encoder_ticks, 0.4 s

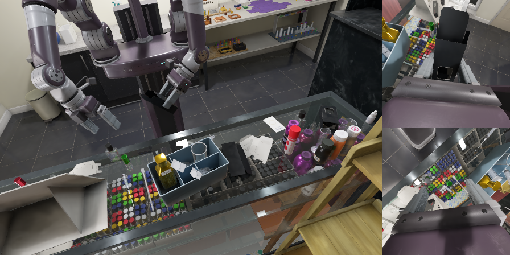R joints 11 30 15 93 25 48 -4, 484 -203 203, 2 31 -95, 42 86 29, 94. L joints -1 26 22 124 100 50 8, 394 17 185, 21 -76 -62, -97 -24 -3, 55. Torso joints 940. Base. Camera 1073 14 682, -70 10 -70, 24 96 -11
2176,2386,2214,3101,2327,2593,2005,94,2041,2346,2294,3457,3180,2617,2142,55,940,0,0,2048

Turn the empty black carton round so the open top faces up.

2231,2401,2254,3081,2227,2541,1520,94,2043,2360,2252,3513,3224,2632,2553,51,940,0,0,2048
